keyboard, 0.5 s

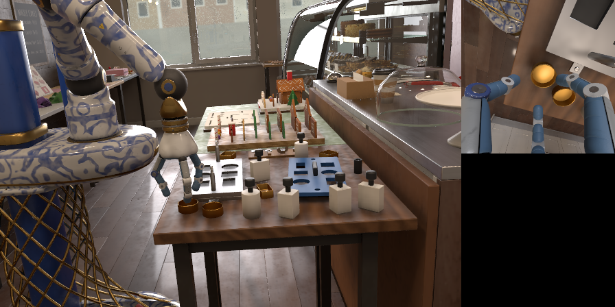R -140 355 946, 0 100 1, 98 0 -18, 64, tips 0 -40 147, 35 20 147, -35 20 147. Base. Camera 411, -2 27 96, 100 7 0

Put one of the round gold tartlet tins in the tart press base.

> d2 f9 w12 e10
